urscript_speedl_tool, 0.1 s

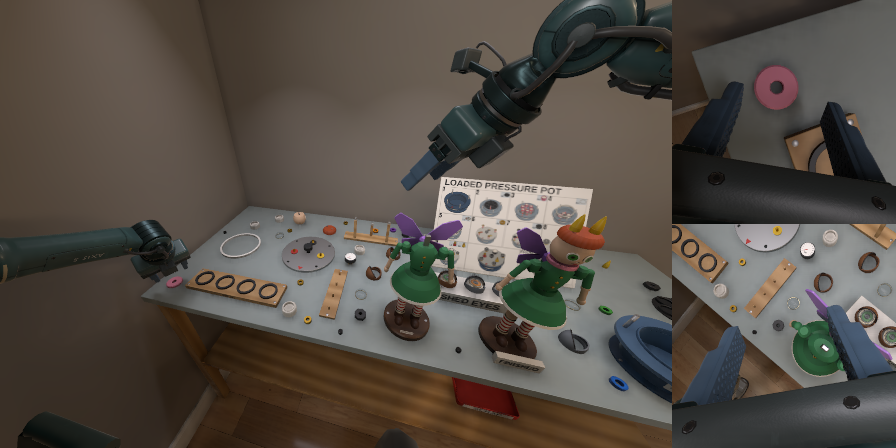R 146 134 355, -35 81 47, 80 0 60, 65. L -486 473 478, -35 86 37, 70 -2 72, 62. Base. Camera 1287, 0 54 84, 100 0 0

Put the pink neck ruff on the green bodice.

speedl(in_tool([0.000, 0.000, 0.000, 0.00, 0.00, 0.00]), a=5) # right
rq_move(104) # right
speedl(in_tool([-0.011, -0.014, 0.125, 0.00, 0.00, 0.00]), a=5) # left
rq_move(112) # left
set_base([0.000, 0.000, 0.00])
